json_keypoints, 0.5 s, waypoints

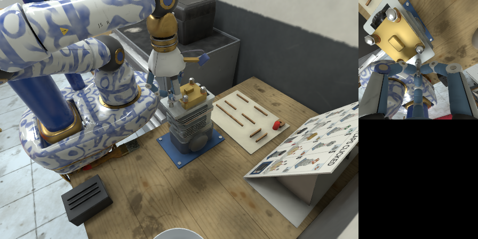R 144 -242 263, 1 1 -100, -92 -38 -1, 10, tips 0 -13 132, 11 7 132, -11 7 133. Base. Camera -56 -618 622, 35 58 -73, 83 -56 -4
{"arm": {"points": [143.8, -242.6, 382.9, 158.4, -235.8, 263.0, 130.4, -247.4, 262.8], "thumb": [0.0, -13.0, 132.2], "index": [11.4, 6.7, 132.1], "middle": [-11.4, 6.6, 132.5]}, "base": [0.0, 0.0, 0.000]}

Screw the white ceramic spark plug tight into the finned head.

{"arm": {"points": [142.8, -242.0, 382.7, 145.3, -224.4, 262.8, 142.4, -259.4, 262.7], "thumb": [0.0, -16.0, 132.2], "index": [13.4, 7.7, 132.1], "middle": [-13.1, 7.3, 131.7]}, "base": [0.0, 0.1, 0.000]}
